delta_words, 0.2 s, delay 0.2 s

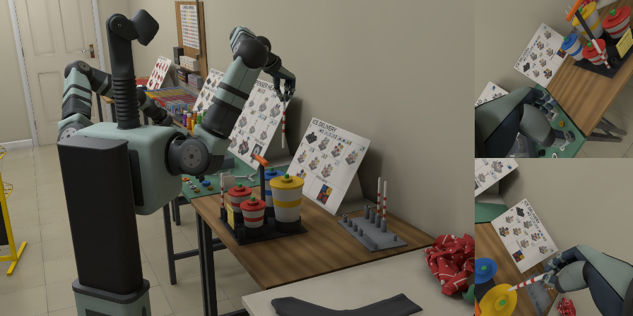R 135 356 1710, 1 100 1, 83 -1 55, 2, tips 13 33 104, 20 47 105, 5 48 105, -8 35 51. L -239 585 1920, 0 100 3, -97 1 -25, 54, tips 13 -6 104, 18 -72 106, 3 -73 105, -10 -73 102. Base. Camera 813, -2 31 95, 100 5 0

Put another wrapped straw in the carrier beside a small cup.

R left 100 down 13 away 12 ccw 1 close 2t500503499i500499500m500499500r500500500 L left 1t500500500i500500500m500500500r500501500 B500500500
